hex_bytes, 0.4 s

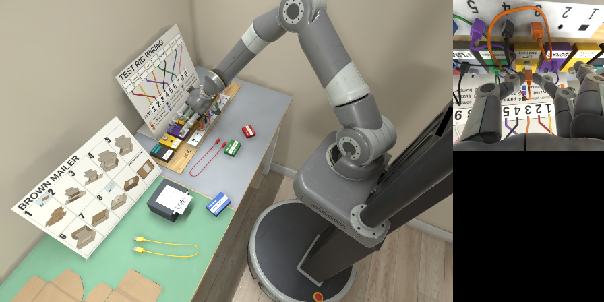R -176 893 841, -52 84 14, -41 -10 -91, 8, tips 0 -17 175, 30 95 176, 0 15 178, -30 96 176. Base. Camera 1777, 0 82 58, 100 0 0

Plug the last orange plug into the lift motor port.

7D27FA828800800800FFF800800800800800800800800800800800800800800800
